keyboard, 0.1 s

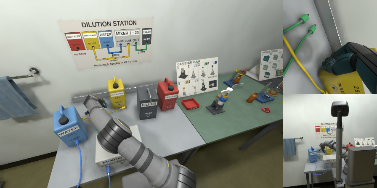R -260 592 548, 33 93 19, -40 -4 92, 0, tips 13 35 105, 20 42 106, 6 43 105. Base. Camera 658, 0 65 76, 100 0 0

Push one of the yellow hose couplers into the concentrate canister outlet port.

> f9 w1 thumb -1 -4 2 index 1 2 1 middle 0 2 1
